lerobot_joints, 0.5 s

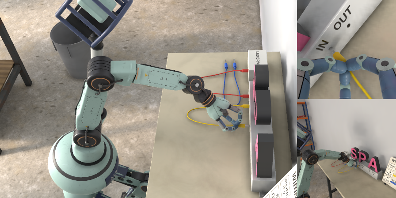R joints -23 3 101 -51 29 -140, 603 140 901, 71 -6 -71, -68 -33 -65, 1, tips 0 -8 130, 8 2 134, -9 2 133. Torso joints 11. Base. Camera 813 -894 2227, -33 60 -73, 93 35 -14
{"j1.pos": -22.6, "j2.pos": 3.0, "j3.pos": 101.1, "j4.pos": -50.7, "j5.pos": 29.4, "j6.pos": -140.3, "grip.pos": 1, "thumb_x.pos": 0.0, "thumb_y.pos": -8.1, "thumb_z.pos": 130.3, "index_x.pos": 8.0, "index_y.pos": 1.9, "index_z.pos": 133.8, "middle_x.pos": -8.7, "middle_y.pos": 2.1, "middle_z.pos": 133.4, "t1.pos": 10.6, "forward.pos": 0.0, "left.pos": 0.0, "turn_left.pos": 0.0}

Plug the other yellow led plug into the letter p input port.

{"j1.pos": -21.8, "j2.pos": 5.2, "j3.pos": 99.3, "j4.pos": -53.5, "j5.pos": 26.6, "j6.pos": -138.0, "grip.pos": 0, "thumb_x.pos": 0.0, "thumb_y.pos": -1.7, "thumb_z.pos": 125.8, "index_x.pos": -10.0, "index_y.pos": -5.3, "index_z.pos": 119.5, "middle_x.pos": 8.1, "middle_y.pos": -4.1, "middle_z.pos": 120.1, "t1.pos": 10.6, "forward.pos": 0.1, "left.pos": 0.0, "turn_left.pos": 0.0}
